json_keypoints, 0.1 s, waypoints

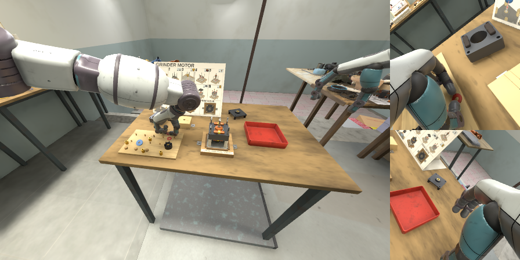R 724 -449 220, 0 1 -100, 88 48 0, 87, tips 21 4 153, 33 112 155, 9 112 155. L 741 177 9, 0 0 -100, -15 -99 0, 4, tips 24 -39 134, 27 -73 135, 8 -54 88. Base. Head 4 38. Camera 265 6 418, 79 6 -61, 7 -100 0
{"right": {"points": [723.8, -449.8, 339.9, 676.9, -474.8, 219.7, 770.8, -423.0, 220.1], "thumb": [21.0, 4.4, 153.3], "index": [33.5, 112.0, 154.9], "middle": [9.3, 112.1, 154.5]}, "left": {"points": [740.9, 176.5, 129.2, 739.4, 164.9, 9.2, 743.0, 188.8, 9.3], "thumb": [24.3, -38.9, 133.6], "index": [27.1, -72.9, 135.2], "middle": [8.4, -54.2, 87.9]}, "base": [0.0, 0.0, 0.000], "head": [0.075, 0.661]}

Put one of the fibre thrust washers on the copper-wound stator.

{"right": {"points": [724.4, -450.0, 339.2, 677.2, -475.1, 219.0, 771.6, -423.1, 219.5], "thumb": [21.2, 4.1, 153.3], "index": [33.4, 112.3, 154.9], "middle": [9.2, 112.3, 154.5]}, "left": {"points": [741.8, 176.3, 129.3, 739.8, 166.5, 9.3, 743.0, 186.2, 9.3], "thumb": [24.4, -44.0, 131.8], "index": [27.8, -69.0, 134.2], "middle": [8.4, -54.0, 82.5]}, "base": [-0.2, 0.0, 0.000], "head": [0.067, 0.662]}
